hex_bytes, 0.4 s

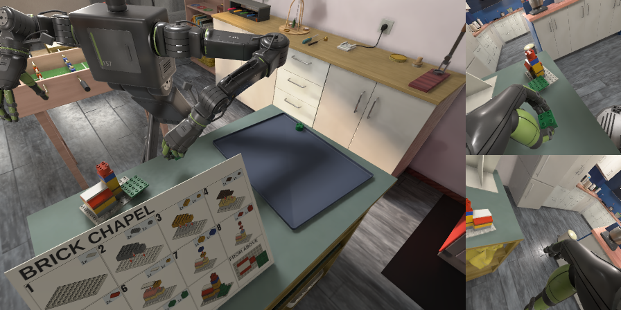R -593 400 627, 0 100 0, -22 0 -98, 96, tips 15 -12 123, 21 106 124, 4 106 125, -13 107 122, -28 104 102. L -176 539 589, -19 96 22, 76 0 65, 27, tips 15 -25 124, 23 -67 125, 6 -67 125, -10 -41 57, -21 -41 51. Base. Camera 626, 1 69 73, 100 -1 0

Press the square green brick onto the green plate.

7FD80B80480080080000080080080080080080080080080080080080080080080081E37680886B80A684E1E80D7A87E57FC8307FA7FE8277F27FE7EF7FB7F97F07F9800800800
